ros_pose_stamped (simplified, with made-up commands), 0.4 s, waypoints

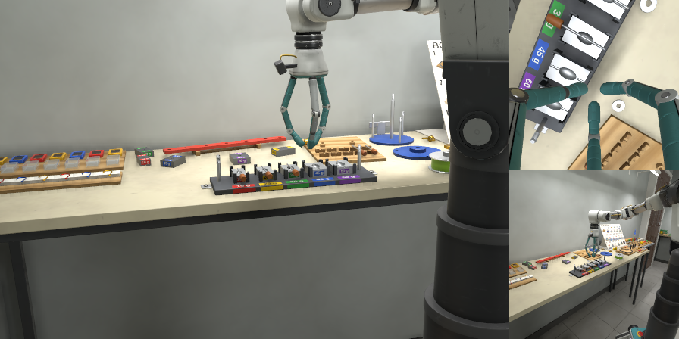R 465 -291 72, 0 0 -100, 74 -67 0, 18, tips 0 -16 200, 13 8 200, -13 7 199. Base. Camera -184 696 342, 61 -75 -27, -78 -63 -3
pose: {position: {x: 0.4654, y: -0.2911, z: 0.0724}, orientation: {x: -0.913, y: -0.407, z: -0.002, w: 0.001}}
gripper: {position: 0.0178}
thumb: {thumb_x: 0.0000, thumb_y: -0.0157, thumb_z: 0.1997}
index: {index_x: 0.0132, index_y: 0.0077, index_z: 0.1997}
middle: {middle_x: -0.0128, middle_y: 0.0075, middle_z: 0.1994}
base: {forward: 0.0000, left: 0.0000, turn_left: 0.000}

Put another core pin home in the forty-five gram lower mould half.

pose: {position: {x: 0.4255, y: -0.4443, z: 0.0591}, orientation: {x: -0.924, y: -0.382, z: 0.001, w: 0.001}}
gripper: {position: 0.0179}
thumb: {thumb_x: 0.0000, thumb_y: -0.0148, thumb_z: 0.1997}
index: {index_x: 0.0127, index_y: 0.0073, index_z: 0.1994}
base: {forward: -0.0002, left: -0.0002, turn_left: 0.000}
